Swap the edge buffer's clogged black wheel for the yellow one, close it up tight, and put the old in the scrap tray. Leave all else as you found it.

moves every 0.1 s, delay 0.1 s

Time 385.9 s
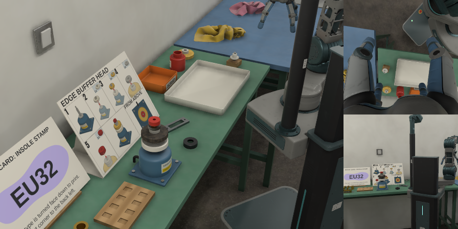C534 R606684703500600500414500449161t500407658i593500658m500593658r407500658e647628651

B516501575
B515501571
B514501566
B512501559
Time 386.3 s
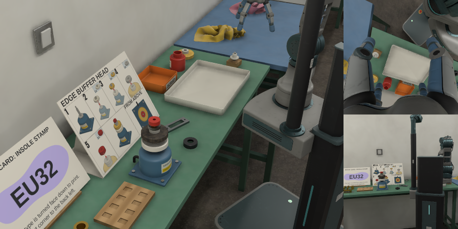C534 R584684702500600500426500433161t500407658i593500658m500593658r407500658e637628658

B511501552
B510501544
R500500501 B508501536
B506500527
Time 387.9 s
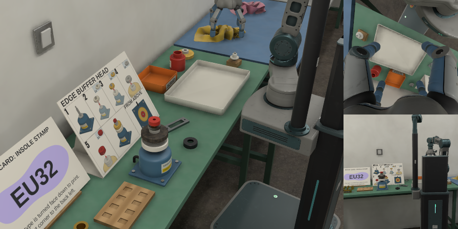C534 R552683679501600501418501442133t500425657i577500658m500577658r423500658e621627667

R473502451499531501500t500512500i489500500m500489500r511500500
R473503451499531500500t500511500i489500500m500489500r511500500
R474503452500531500500t500512500i489500500m500489500r511500500
R473503452500531501500t500512500i489500500m500489500r511500500
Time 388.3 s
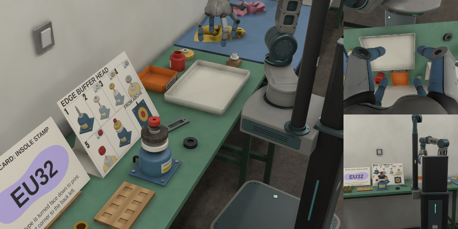C534 R543682661501600500402501480109t500438658i565500658m500565658r435500658e614627669

R473503451500531501500t500512500i489500500m500489500r511500500
R474501451500531501500t500511500i488500500m500488500r512500500
R474500451500531501500t500505500i488500500m500488500r512500500
R474500452500531501500t500504500i495500500m500495500r505500500
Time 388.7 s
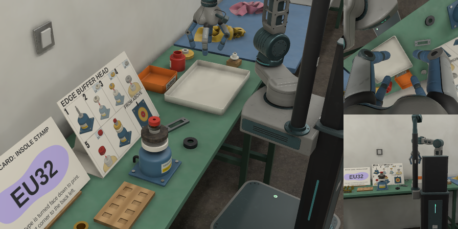C534 R530683637500600500405500532078t500453658i550500658m500550658r450500658e595627666

R474500452500531500500t500501500
R474499452500531500500t500506498i493500498m500493498r507500498
R474500451500531501500t500501500i498500500m500498500r502500500
R474501451500531501500t500504500i493500499m500493499r507500499
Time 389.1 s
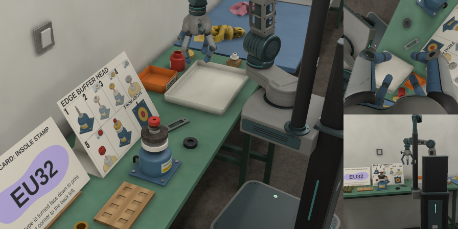C534 R520683619501600500426501567070t500457657i545500657m500545657r455500657e581628658

R474501452500532501500t500498501i501500501m500501501r499500501
R474501452500532501500i501500500m500501500r499500500e472498459
R475502452501531501500e476498453
R476503449501531501500e479501448
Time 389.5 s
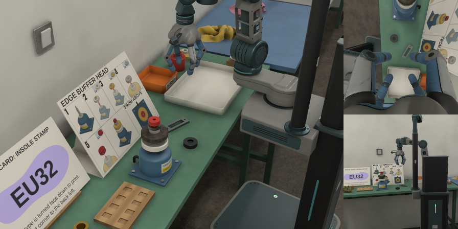C534 R508683600501600500465501594070t500456658i544500657m500544657r456500657e566628643

R477504453500529501500e479502448
R477504457500528501500e483503448
R478505460500526501500e488503450
R480505460500524501500e492503451
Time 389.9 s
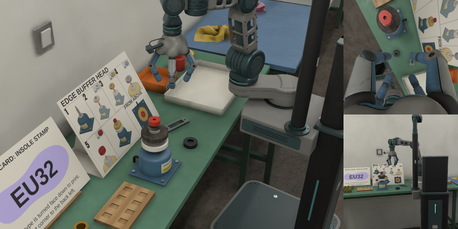C534 R498685580501600500508500600071t500455658i545500657m500545657r455500657e556629620

R480505462500524501500e493504452
R478506460500526501500e490506452
R478508459500527501500e484511459
R482509465500523501500e482512471
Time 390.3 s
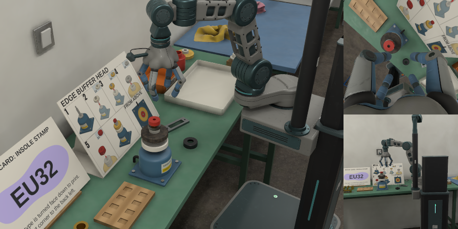C534 R488688560501600500549500587071t500455658i545500657m500545657r455500657e550633595

R486508476500516501500
R490506484500509501500
R494506489
R497506494
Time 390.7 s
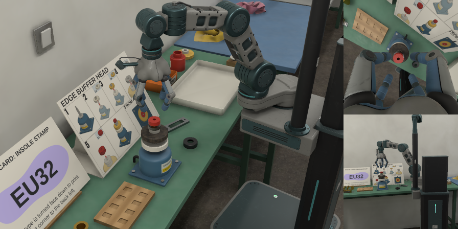C534 R483691552501600500563499578071t500455658i545500657m500545657r455500657e544637589

R498504498
hold
hold
hold
R500502500t500502500i499500500m500499500r501500500
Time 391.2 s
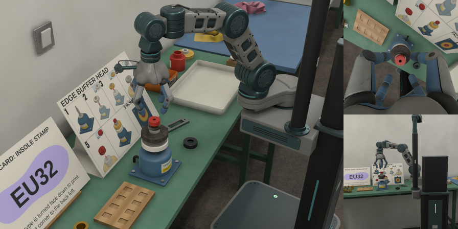C534 R483692552500600500562500578071t500455658i545500657m500545657r455500657e544637589

R501509500t500505500i495500500m500495500r505500500
R502517500t500505500
R503525499t500505500i495500500m500495500r505500500
R502529499t500505500i495500500m500495500r505500500
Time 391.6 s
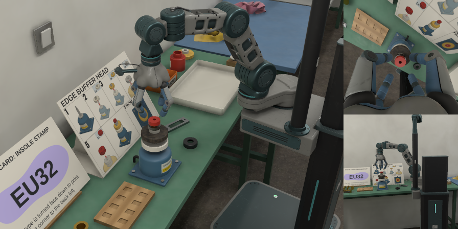C534 R483696552500600500562500578063t500459658i541500657m500541657r459500657e544636589

R501524500t500505500i496500500m500495500r504500500
R501514500t500506500i496500500m500496500r504500500
R501505500t500506500i496500500m500496500r504500500
R500501500t500505500i496500500m500496500r504500500
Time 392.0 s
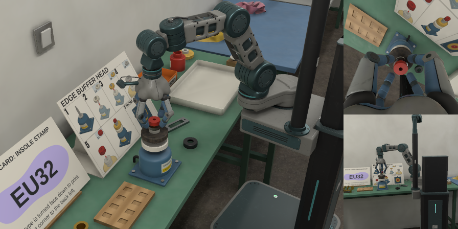C534 R483706551500600500562500578051t500466658i536500657m500536657r464500657e545636589

Rt500506500i496500500m500496500r504500500
Rt500505500i496500500m500496500r504500500
Rt500506500i496500500m500496500r504500500
R500500500500499500500t500506500i496500500m500496500r504500500
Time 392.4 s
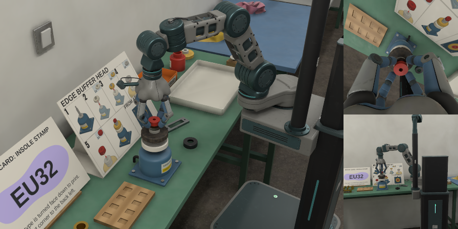C534 R483706551500600500562500578038t500474658i531500657m500531657r469500657e545636589

R500500500500497500500t500506500i496500500m500496500r504500500
R500500500500495500500t500500499i496500500m500501500r504500500
R501500501500490500500i496500500r504500500
R501500501500484500500i496500500r499500500
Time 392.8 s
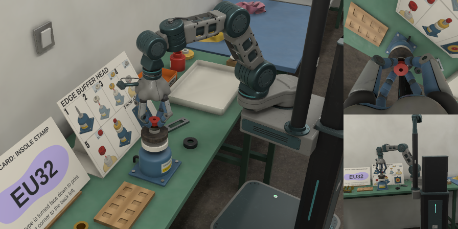C534 R483706551500600500559500581034t500477658i527500657m500530658r472500657e545636589

R500500501500475500500t500501500i499500500m500498500r501500500
R500500501500466500500t500509497i490500496m500487496r513500495
R500500501500454500500t500516493i479500489m500477490r526500488
R500499501500446500500t500520489i473500484m500471484r532500482
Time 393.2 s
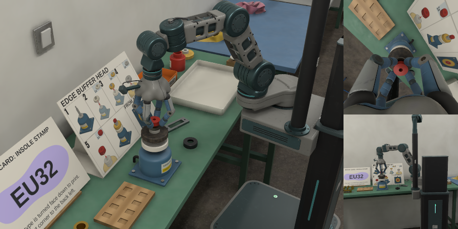C534 R484706551500600500519500598031t500477657i523500657m500527657r473500658e544636591

R499499501500442500500m500473485r530500483
R499499501500440500500i475500486m500474486
R499499502500440500500t500518491
R498499502500440500500
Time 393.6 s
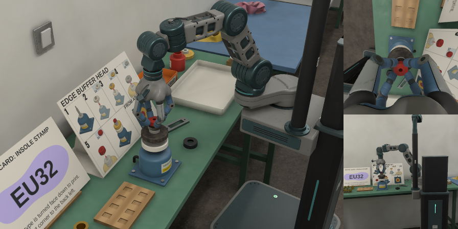C534 R484706551500600500448500585029t500478656i522500656m500526656r474500657e543637592

R498499502500440500500
R497499502499441500500
R497499502499441500500
R496499501500441500500
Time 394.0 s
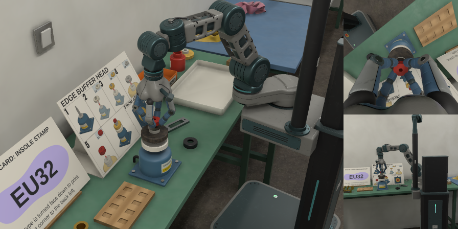C534 R484706551500600500400500503029t500478657i522500656m500526656r474500657e541637595

R496499501500441500500
R496499501500441500500
R495499500499441501500
R495499500499441501500
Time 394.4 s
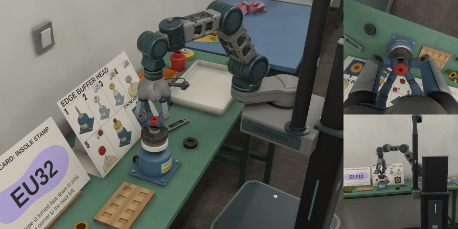C534 R485706551501600501426501433029t500478657i522500656m500526656r474500657e540638597

R495499499499441501500
R496499498500440500500
R496499498500440501500
R496499498499441501500
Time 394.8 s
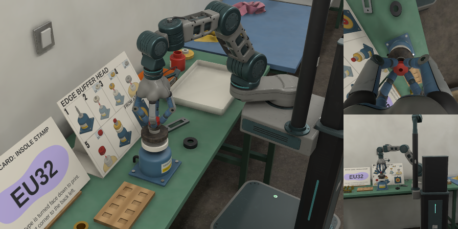C534 R484706552501600501515501401029t500478657i522500656m500526656r475500657e538640599

R497499497499441501500
R497499497499440501500
R498499497499440501500
R498499497500442501500
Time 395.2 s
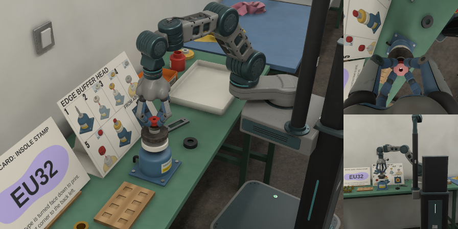C534 R484706552500600500586500448029t500478657i522500656m500526656r475500657e537641600

R499499497500451500500
R499499497499464500500
R500499498499480501500
R500499498
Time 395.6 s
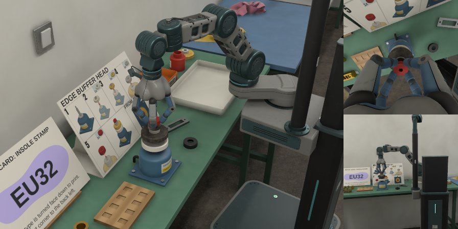C534 R484706552501600500600499506029t500478657i522500656m500526656r475500657e536642600

hold
R500499498500500500500
hold
hold
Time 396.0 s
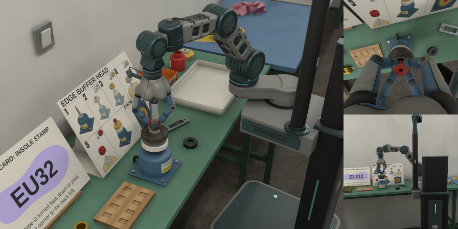C534 R484706552500600501599500512029t500478657i522500656m500526656r475500657e537642600

R500500500500500500500
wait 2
Ri476499486r530499483
Rt500516492i479499489m500478489r526499486
R500499499t500507497i491500496m500490496r511500495
R500499498499501500500t500499500i501500500m500501500r499500500
R501499498499506500500t500497500i503500500m500503500r497500500
R501499499500514501500t500495500i504500500m500504500r496500500
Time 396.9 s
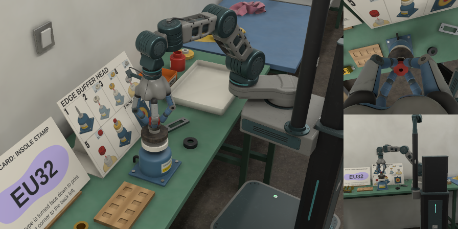C534 R484706552501600500599499511031t500477657i524500656m500527657r473500657e536642600

R501500499500531500500t500492500i507500500m500506500r494500500
R501500500500549500500i507500500r496500500
R500500501500558500500i506500500m500501500
R500500500500560500500i502500501
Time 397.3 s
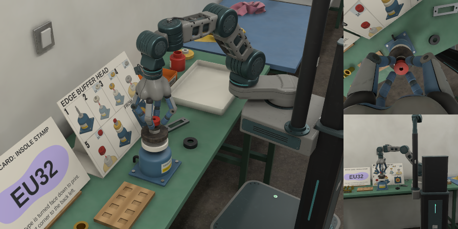C534 R484706551500600500591500458046t500468657i532500657m500533657r468500657e537641600

R500500500500561500500m500499501
R500500501500561500500
R500500501500560500500
R500499500500560500500
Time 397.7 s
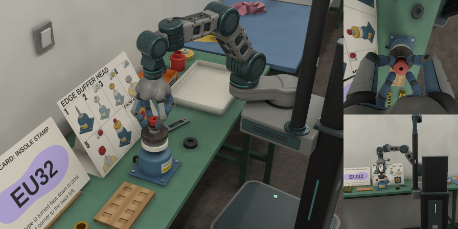C534 R484706551500600500523500403046t500468657i533500658m500532658r468500657e539639599

R500500500500560500500
R500500500500560500500
R500500501500560500500
R500500501500560500500
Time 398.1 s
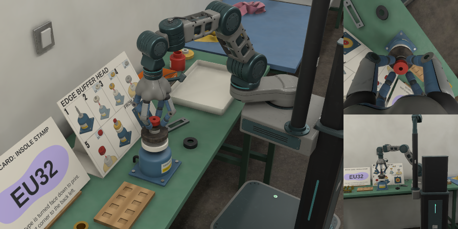C534 R484706551500600500448500414046t500468657i533500658m500532658r468500657e539639597

R500500500499560500500
R500500500499561500500
R501500500500560500500
R500499500500560500500
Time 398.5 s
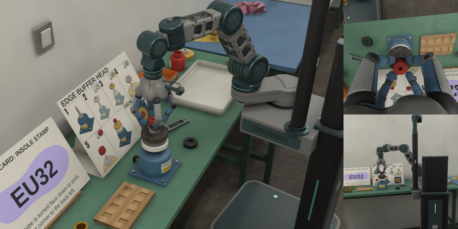C534 R484706551500600500401500487046t500468657i533500658m500532658r468500657e541638596

R500500500500560500500
R500500501500560500500
R500500500500560500500
R500500499500560500500
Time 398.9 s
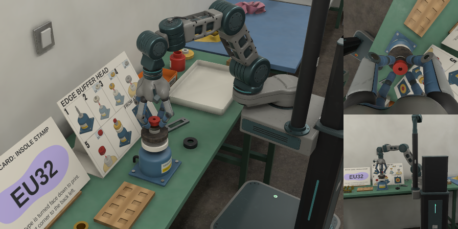C534 R484706551500600500435500576046t500468657i533500658m500532658r468500657e542637593

R500500500500561500500
R500500501500561500500
R501499501500560501500
R501500500500558501500
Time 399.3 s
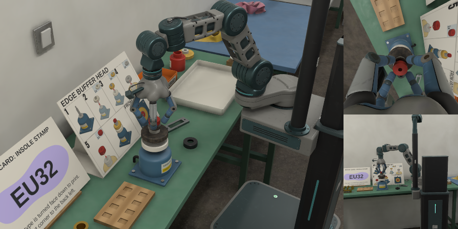C534 R484706552500600500520500598046t500468657i533500658m500532658r468500657e544636591

R501500499500540500500
R500500500500516500500
R500500501500503500500
hold
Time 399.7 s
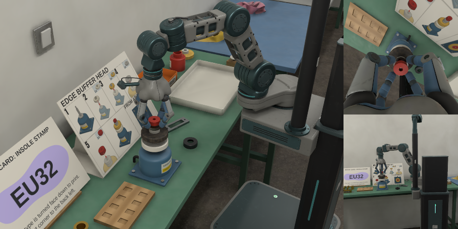C534 R484706551500600500562500579046t500468657i533500658m500532658r468500657e545636590

R500500500
Rt500502501i496500500m500496500r503500501
Rt500504501i495500500m500494500r504500501
R500499500500499500500t500504500i495500500m500494500r505500500
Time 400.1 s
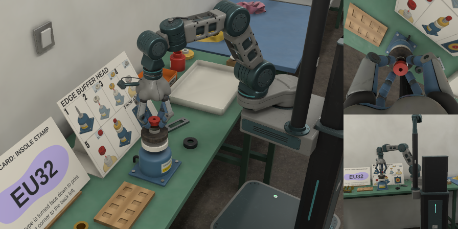C534 R484706551500600500562500579041t500470658i530500658m500529658r470500658e545636590

Rt500506500i495500500m500494500r506500500
R500500500500498500500t500506500i495500500m500494500r506500500
R500500500500493500500t500505500i495500500m500499500r506500500
R500500501500486500500t500500499i498500500m500500499r500500499
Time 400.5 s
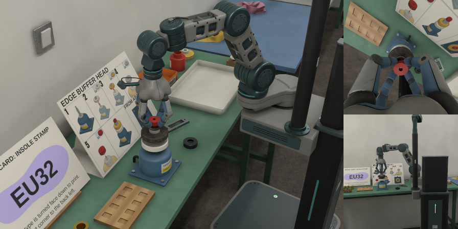C534 R484706551500600500558500582032t500475658i525500658m500526659r474500659e545636590

R500501501500469500500t500505498i493500497m500490496r508500496
R500500501500452500500t500509496i487500494m500483493r515500493
R500500500500442500500t500513494i482500491m500478490r521500490
R500500500500440500500
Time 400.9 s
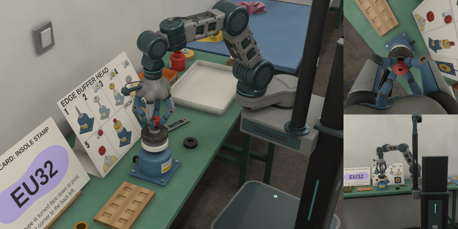C534 R484706551500600500499500600030t500476657i524500657m500525658r475500658e544636592

R500499501500439500500m500480491r520500491
R499499501500439500500
R499499501500440500500
R499499501500440500500
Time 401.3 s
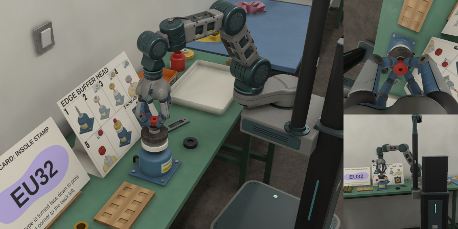C534 R484706551500600500421500562030t500476657i524500657m500524658r475500657e542637594

R499499501500440500500
R499499501500440500500
R499499501500440500500
R499499501500439500500
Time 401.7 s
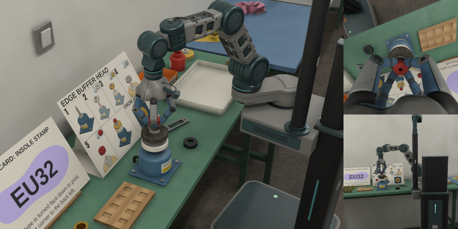C534 R484706551500600500401500489030t500476657i524500657m500524658r475500657e541637595

R499499501500439500500
R498499501500440499500
R498499501500440499500
R498499500500440500500
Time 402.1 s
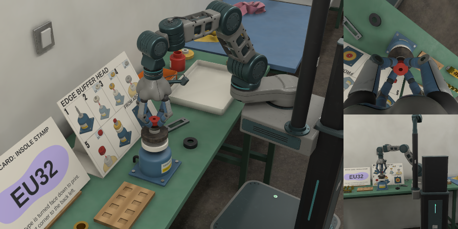C534 R484706551501600500457501410030t500476657i524500657m500524658r475500657e539639598

R498499500499440501500
R498499500500440500500
R498499500500439500500
R499499500500439500500
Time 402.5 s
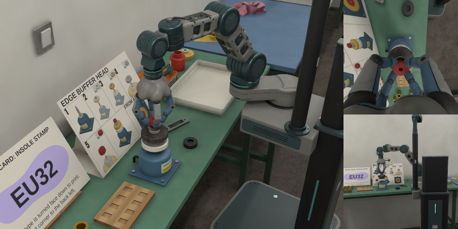C534 R484706551501600500532500405030t500476657i524500657m500525658r475500657e538640599

R499499500499440501500
R499499500500440501500
R499499500500440500500
R499499500500442500500
